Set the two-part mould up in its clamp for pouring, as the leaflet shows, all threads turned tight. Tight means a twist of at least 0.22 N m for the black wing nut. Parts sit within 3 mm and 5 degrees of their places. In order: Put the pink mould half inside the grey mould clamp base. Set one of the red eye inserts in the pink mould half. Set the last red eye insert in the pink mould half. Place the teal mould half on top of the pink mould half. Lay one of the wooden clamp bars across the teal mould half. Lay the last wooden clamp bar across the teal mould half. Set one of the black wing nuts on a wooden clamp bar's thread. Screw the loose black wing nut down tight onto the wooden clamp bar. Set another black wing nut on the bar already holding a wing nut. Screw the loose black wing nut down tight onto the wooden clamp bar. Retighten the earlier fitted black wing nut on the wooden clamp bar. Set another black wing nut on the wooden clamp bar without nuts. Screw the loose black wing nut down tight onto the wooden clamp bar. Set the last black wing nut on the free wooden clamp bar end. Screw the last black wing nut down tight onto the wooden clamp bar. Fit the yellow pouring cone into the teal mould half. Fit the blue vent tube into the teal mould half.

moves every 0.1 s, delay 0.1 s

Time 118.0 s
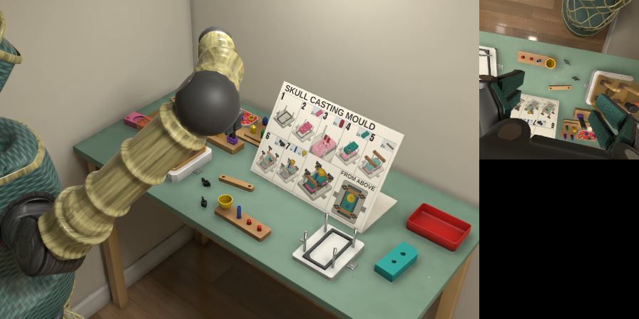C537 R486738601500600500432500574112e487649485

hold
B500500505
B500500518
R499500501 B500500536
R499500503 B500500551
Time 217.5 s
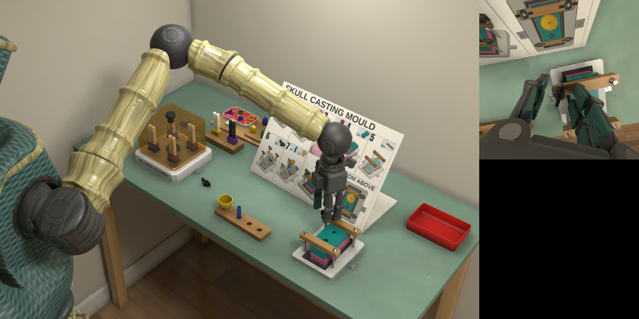C537 R560786567501600500534500406046e457690618

R500500500500496500500
R500500500500478500500
R500499500499457500500e503482489
R499499500499447500500
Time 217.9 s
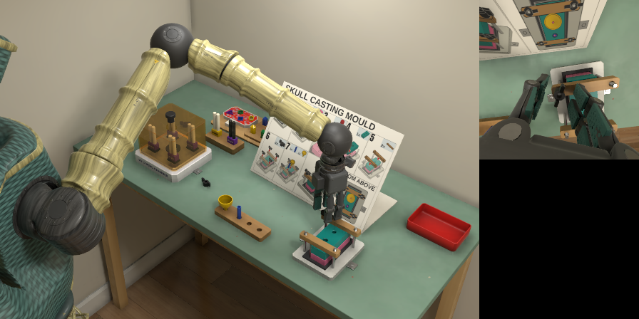C537 R560786567500600500546500411046e458688617

R499499500500445500500e503476484
R499499500500445500500
R500499500500444500500e505473479
R500499500500443499500
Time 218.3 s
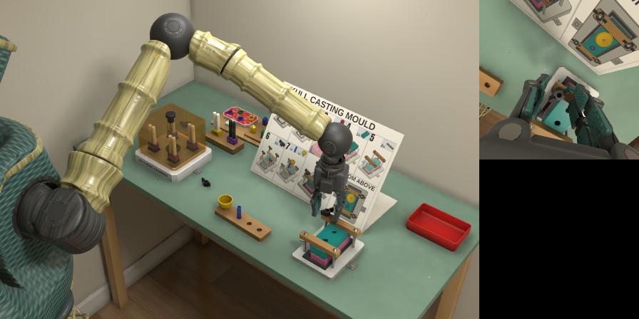C537 R560786567500600500596500472046e459678610

R500499500500442499500e506472474
R499499500500442500500
R500499500500441500500
R500499500500440499500e509472465
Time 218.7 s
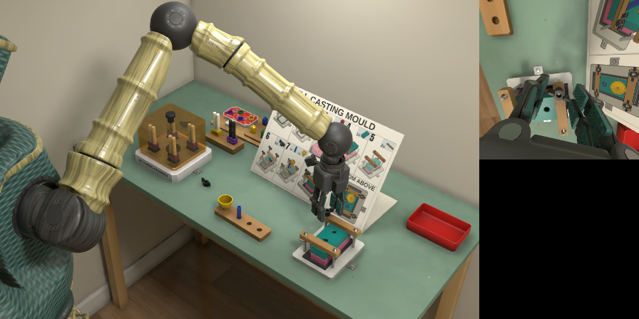C537 R560786567500600500584500554046e462665598

R500499500500440499500
R499499500499440500500
R500498500499440500500
R500499500500440500500e513478456
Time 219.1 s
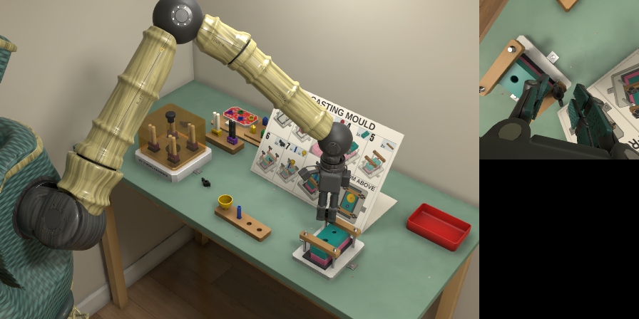C537 R560786567500600500510500599046e466654582

R499499500500440500500
R499499500500440499500
R500499500500440499500e516486453
R500499500500440500500
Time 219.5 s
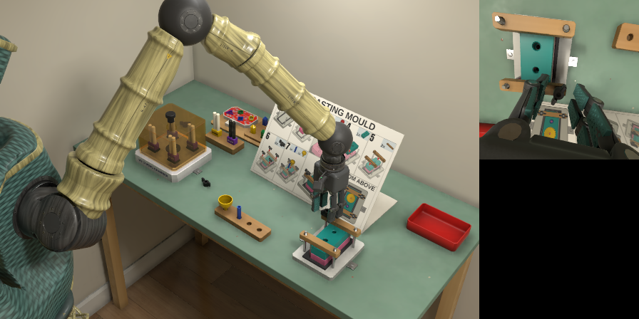C537 R560786568500600500429500570046e473645562

R499500501500440500500
R499500500500440500500e517497452
R499499499500440500500
R499499500500440500500
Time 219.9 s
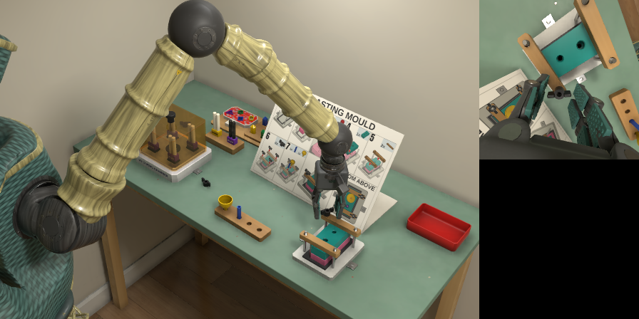C537 R560786568500600500401500488046e480642541

R500500500500440500500
R500500499500441500500e518508454
R500500500500440499500
R499499501500440499500
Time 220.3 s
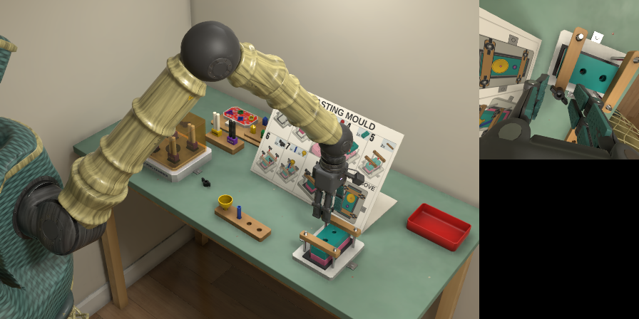C537 R560786568500600500448500415046e488644520

R499499500500440500500
R500500499500451500460
R500500500500475500460
R499499501500494500460
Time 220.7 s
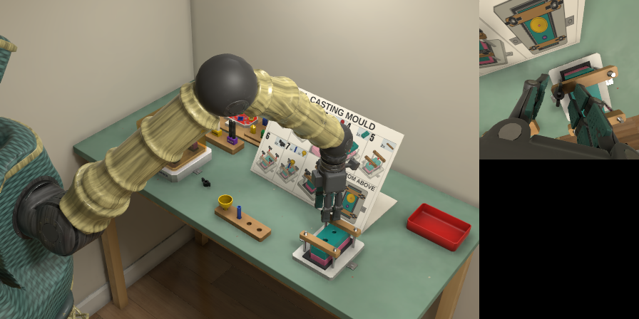C537 R560786568500600500529500404045e496651501

R498499502500500500470
hold
hold
R499499500500512500500
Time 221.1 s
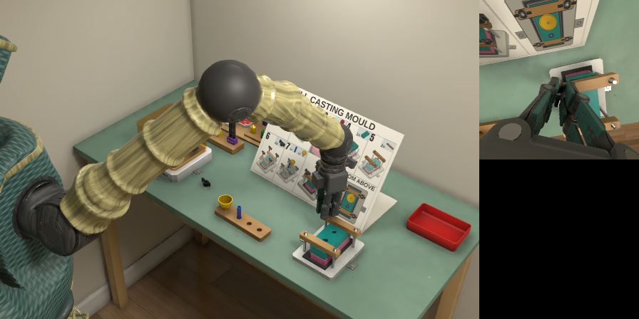C537 R560786568500600500535500406013e496652499

R499499501500535500500
R499499501500553500500e481480545
R499499500499560500500
R499499500499561500500
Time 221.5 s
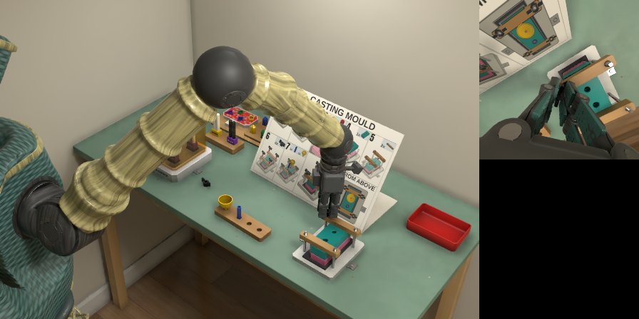C537 R560787568500600501491501400013e492648509

R499498501499560500500
R499498501499560500500
R499498501499560500500e479495554
R499498501499560500500
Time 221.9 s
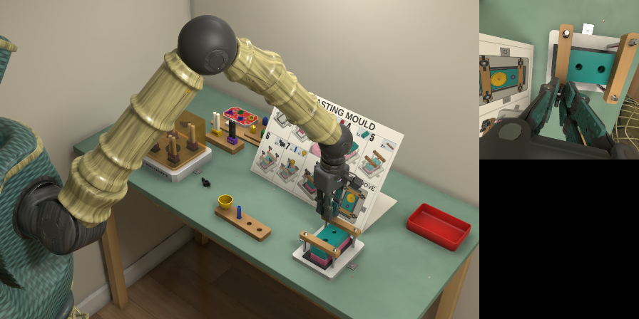C537 R560787567500600501416500446013e484642530

R499498502500560500500
R499498502500560500500e481505552
R499499501500560500500
R499499502499560500500
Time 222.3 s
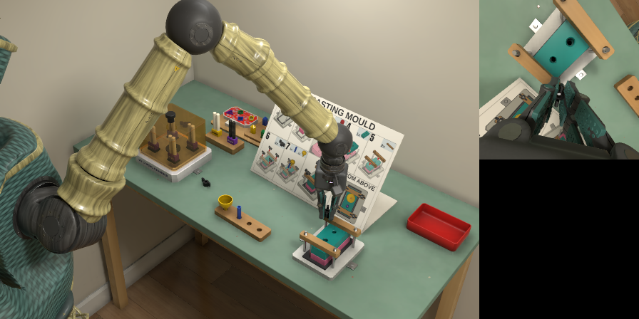C537 R560787567500600501405500531013e476643551

R499499502499561501500
R499499502500561501500e483519552
R499499501500560500500
R499499501500559500500
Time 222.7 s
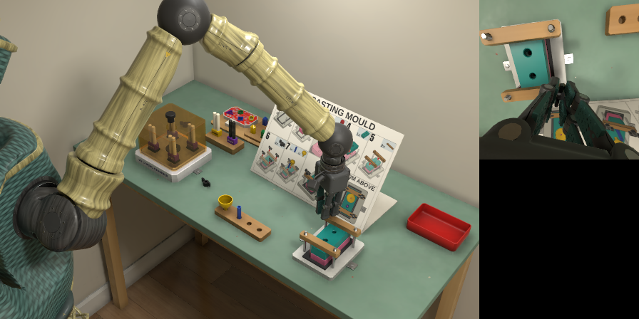C537 R560787567500600500466499594013e469649572

R499499501500560501500e486527547
R499499501500560501500
R500499501499560501500
R500499501499560501500e490531537
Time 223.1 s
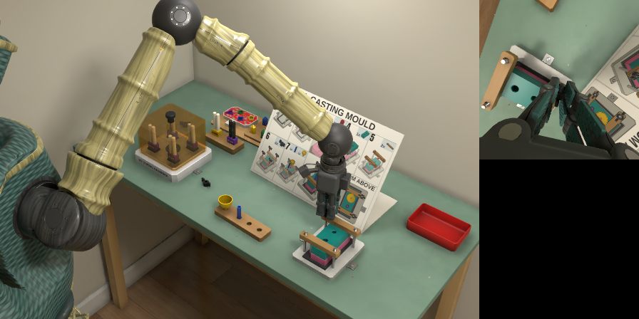C537 R560786567500600501552499585013e464659591

R499499501500559500500
R499499501500558500500e492530530
R499499500500557500500
R499499500500557500500e495530525
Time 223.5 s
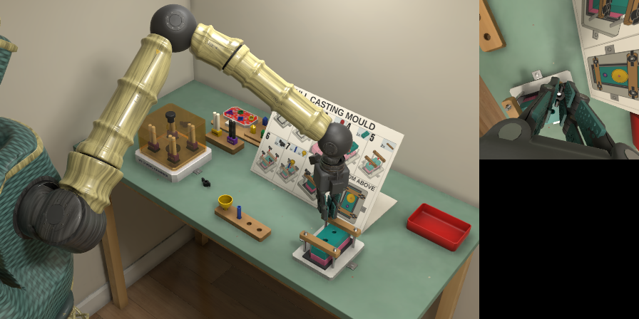C537 R560786567500600500599500514013e460672605

R499499500500556501500
R499499500500555501500e496527519
R499499500500555501500
R499499500500554501500e497525515
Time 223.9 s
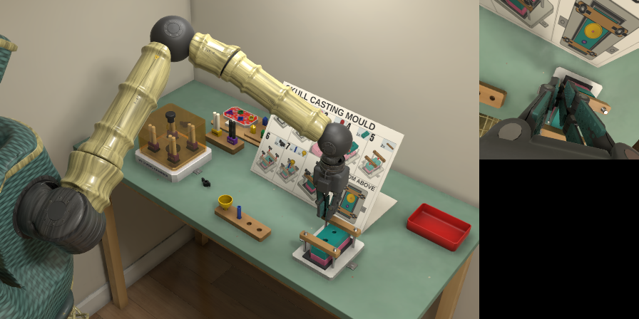C537 R560786567500600500577500437013e458683614

R499499500500537500500
R499499500500515500500
hold
hold
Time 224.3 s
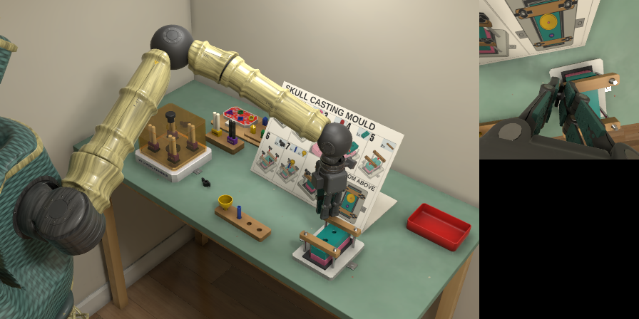C537 R560786567500600500534500406013e457690618

R499499500500500500517
hold
hold
hold
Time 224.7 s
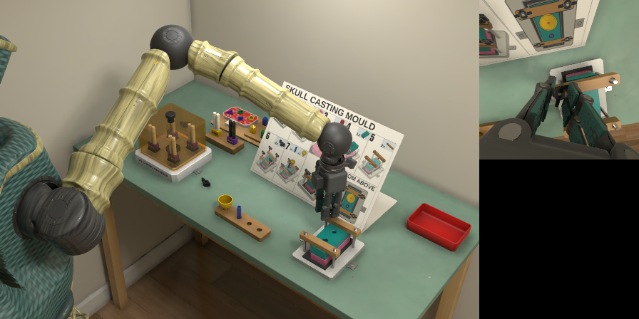C537 R560786567501600500533500406030e457690618

hold
hold
hold
R500495500
R499489500500499500500
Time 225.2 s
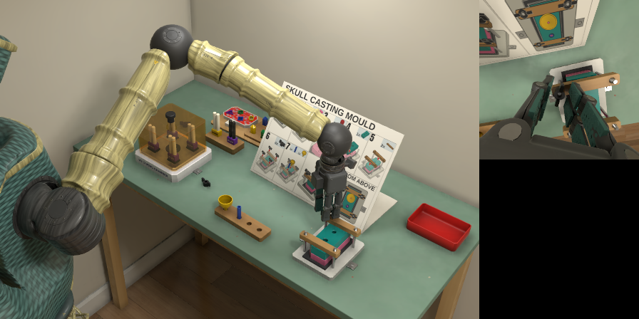C537 R560786567500600500534500406030e457690618

R497485501500498500500
R494483503500495500500
R489484507500491500500e485491502
R482486511500486500500
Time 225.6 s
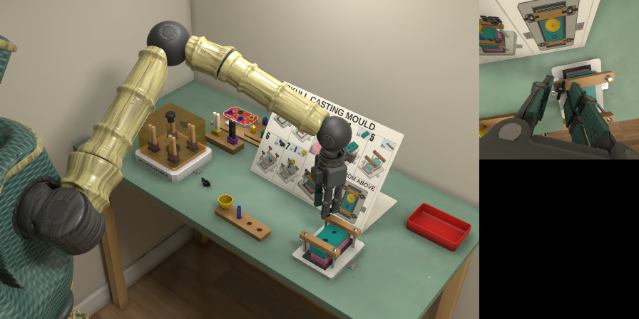C537 R559781568500600500537500407030e455687617

R472490518499479500500
R464494523499472500500e462486506
R458497527500468500500e456486506
R458499527500468501500e456483502
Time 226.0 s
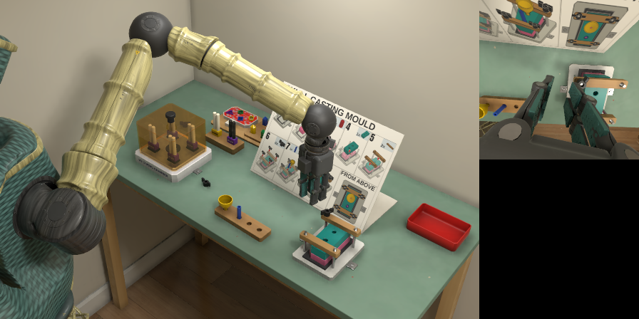C537 R548777575501600500563500422030e442681620

R473499517500479501500e474478493
R490499505e495473484
Re506470478
R501500500e507470476
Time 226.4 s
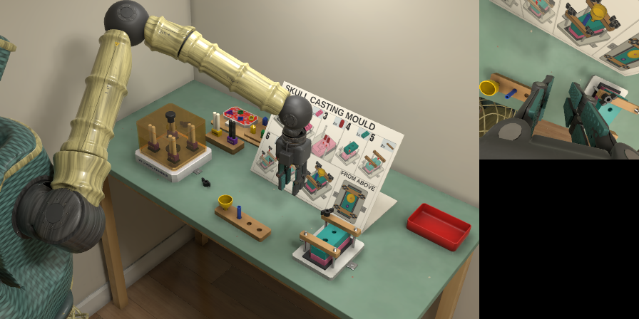C537 R536776582500600500584500446030e430672617

R500499502500500500500e507472476
R499498501e507473476
Re509474475
R501499498e510475473
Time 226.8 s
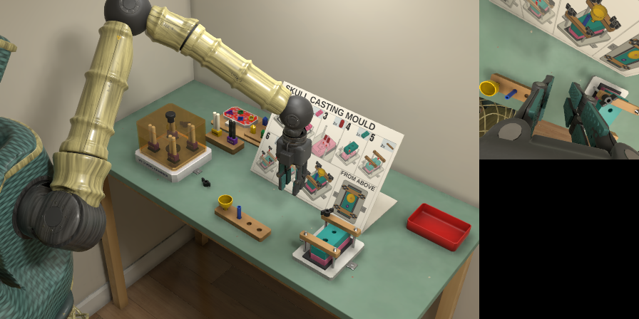C537 R536776583500600500584500446030e434661607

Re510477473
Re510479474
Re510479474
Re511481473
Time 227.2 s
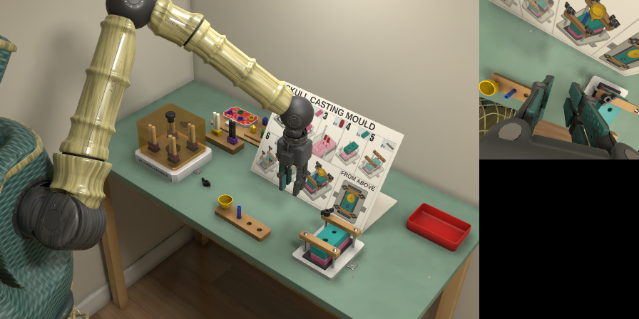C537 R537776582500600500584500446030e438651596

Re510482473
R495500503500497500504e507483474
R478499514500484500500e493482479
R461499525500471500500e478482484
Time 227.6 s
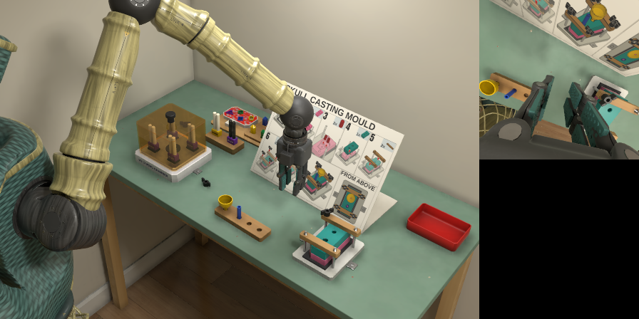C537 R536777583500600500585500447030e442643585

R453499530500465499500e473483486
R452500530500464500500e475484485
R453502529500464500500e479486485
R454504529500464501500
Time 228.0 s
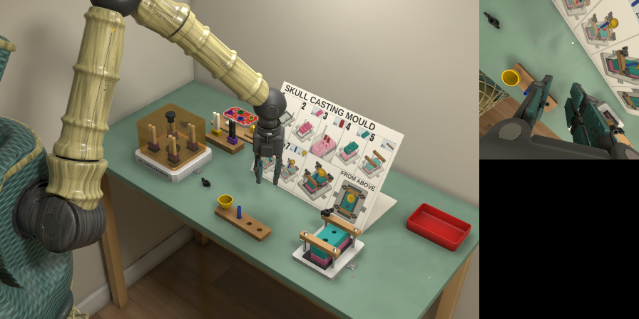C537 R518777595501600500600499492034e432636578

R453504530500465501500
R454505530500466501500
R458506528500468500500
R462508525501470501500
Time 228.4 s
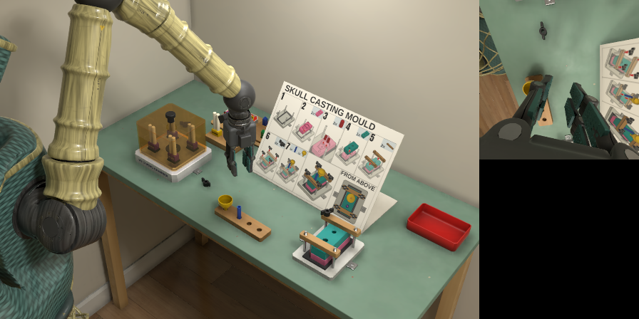C537 R499778607500600499590500543034e424632574

R465511522501472501500
R468514520500474501500
R472519518500479501500
R477522515500484500500
